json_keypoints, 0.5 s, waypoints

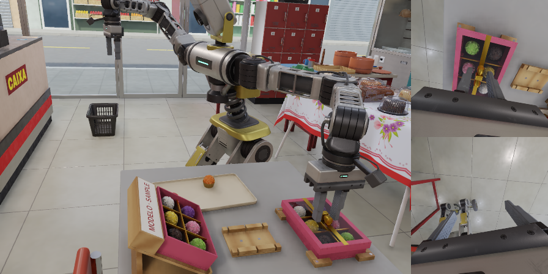R 352 -354 241, 0 0 -100, 0 -100 0, 110. L 210 706 55, 1 0 -100, 95 -30 1, 32. Camera 748 1056 455, -49 -78 -38, -86 51 6
{"right": {"points": [351.8, -354.3, 361.3, 351.9, -289.3, 241.3, 351.7, -419.3, 241.3]}, "left": {"points": [208.9, 705.7, 175.2, 234.6, 697.8, 55.4, 185.0, 713.6, 55.1]}}

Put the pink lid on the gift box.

{"right": {"points": [352.2, -354.0, 361.3, 352.2, -289.0, 241.3, 352.1, -419.0, 241.3]}, "left": {"points": [206.2, 695.2, 234.4, 231.0, 687.2, 114.4, 181.5, 703.5, 114.4]}}
